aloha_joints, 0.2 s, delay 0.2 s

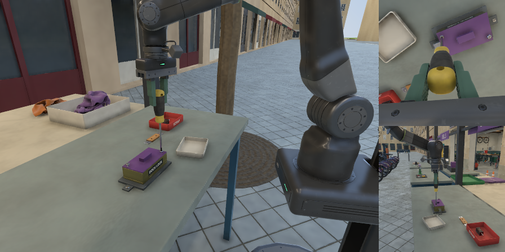R joints -11 30 78 -1 71 45, 564 31 225, 1 -1 -100, 55 84 0, 31. Torso joints 478. Base. Camera 364 643 404, 16 -91 -38, -99 -17 0
[-0.198, 0.519, 1.365, -0.017, 1.247, 0.781, 0.28, 0.478, 0.000, 0.000, 0.000]

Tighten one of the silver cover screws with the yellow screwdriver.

[-0.197, 0.524, 1.363, -0.020, 1.258, 1.693, 0.00, 0.478, 0.000, 0.000, 0.000]
